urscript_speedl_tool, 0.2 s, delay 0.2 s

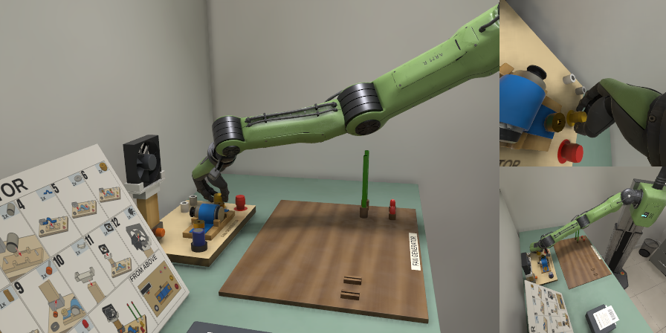R -91 376 1093, 27 87 40, -83 0 56, 20, tips 15 28 124, 24 63 126, 6 63 125, -10 40 66. Base. Camera 428, -1 27 96, 100 3 0

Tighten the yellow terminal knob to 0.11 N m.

speedl(in_tool([0.001, -0.002, 0.002, 0.36, 0.54, 0.90]), a=5)
rq_move(249)
set_thumb([0.004, 0.038, -0.011])
set_index([-0.005, -0.012, -0.001])
set_middle([0.000, -0.012, -0.005])
set_ring([0.000, 0.000, -0.005])
set_base([0.000, 0.000, 0.00])
